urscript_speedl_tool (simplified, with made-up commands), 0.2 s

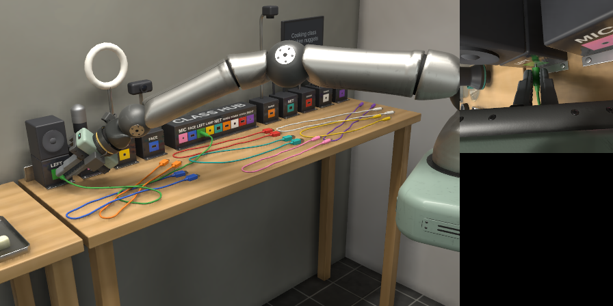R -405 461 1127, -82 57 5, 52 72 46, 10. Camera 497, -1 35 94, 100 3 0

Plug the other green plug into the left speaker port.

speedl(in_tool([0.001, 0.000, 0.000, 0.00, 0.00, 0.00]), a=5)
rq_move(255)
